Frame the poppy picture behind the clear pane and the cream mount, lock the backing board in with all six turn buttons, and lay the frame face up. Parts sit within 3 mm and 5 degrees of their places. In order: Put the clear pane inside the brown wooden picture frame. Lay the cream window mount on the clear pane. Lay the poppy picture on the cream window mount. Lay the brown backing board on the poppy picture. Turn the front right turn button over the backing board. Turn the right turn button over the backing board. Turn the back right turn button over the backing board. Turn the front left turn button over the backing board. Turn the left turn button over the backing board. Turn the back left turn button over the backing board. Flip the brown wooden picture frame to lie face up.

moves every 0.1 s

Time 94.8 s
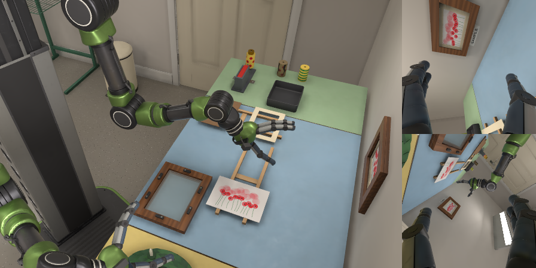C544 R466696365563511577446436554126t500421643i512578644m488578644e364697394 L563702445596523483475596489126t500579643i512422645m488422645e437700487

L513503530485479504500
L511504531486479504500
L510504531486479504500
L509505531485479504500
L509505531485479504500
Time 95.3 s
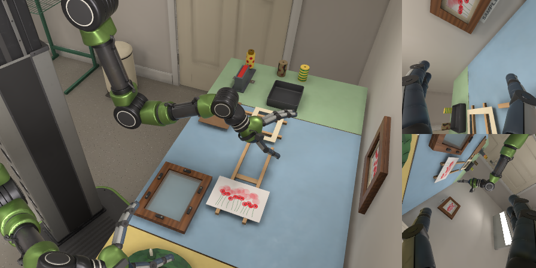C544 R466696365563511577446436554126t500421643i512578644m488578644e364697394 L568704458596528506476590463126t500579643i512422645m488422645e440699487

L507506531485479504500
L506507531485479505500
L505508530485479504500
L504507530485479504500
L503508529485479504500
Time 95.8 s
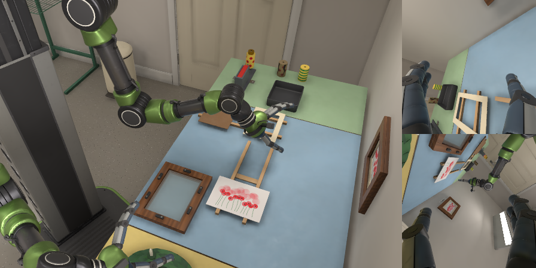C544 R466696365563511577446436554126t500421643i512578644m488578644e364697394 L571707470589537526485578439126t500579643i512422645m488422645e443699487

L502508528485479504500
L502509527485479504500
L501509526485479504500
L500509526485479504500
L499509525485479503500
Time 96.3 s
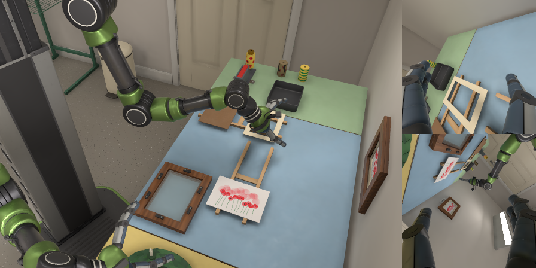C544 R466696365563511577446436554126t500421643i512578644m488578644e364697394 L572711480578548540499565424126t500579643i512422645m488422645e447698488

L498510524485479503500
L497510524484479503500
L496510523484479504500
L496510522484479504500
L495511521485480504500
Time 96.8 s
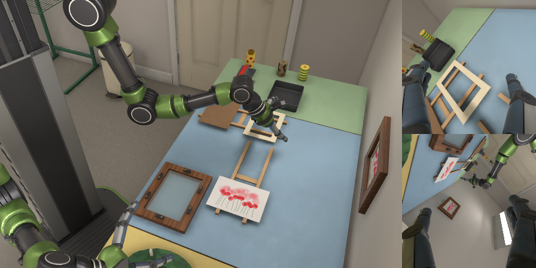C544 R466696365563511577446436554126t500421643i512578644m488578644e364697394 L571716490562562548520547414126t500579643i512422645m488422645e450697489

L495510519486481503500
L496507514490486502500
L498503508494492501500
hold
L499499501
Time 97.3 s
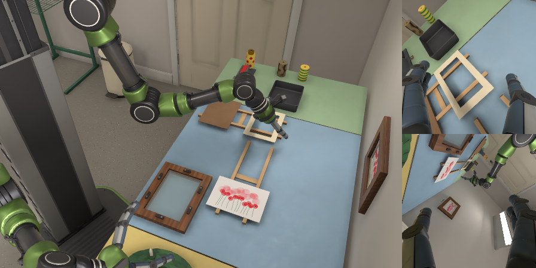C544 R467696365563511577446436554126t500421643i512578644m488578644e364697394 L570719495550571550534537413126t500579643i512422645m488422645e452696490

hold
hold
hold
hold
L498499499
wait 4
L498502506495493501500
